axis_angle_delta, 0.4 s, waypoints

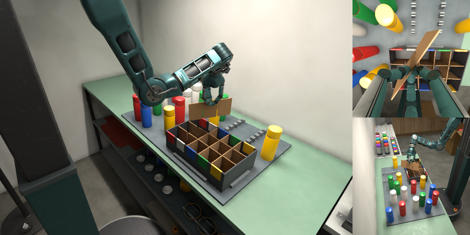R 506 -17 240, 11 4 -99, -48 -87 -9, 0, tips 0 -11 152, 5 3 152, -5 3 151. Base. Camera -94 -522 632, 54 66 -52, 78 -63 0

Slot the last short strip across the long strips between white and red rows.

position: -7.1 3.1 -2.9; rotation: -0.16 0.03 0.99 30.0; gripper: 2.4; thumb: 0.0 2.2 -1.4; index: -2.8 -1.6 -2.4; middle: 2.6 -1.4 -2.2
base: 0.0 0.0 0.0
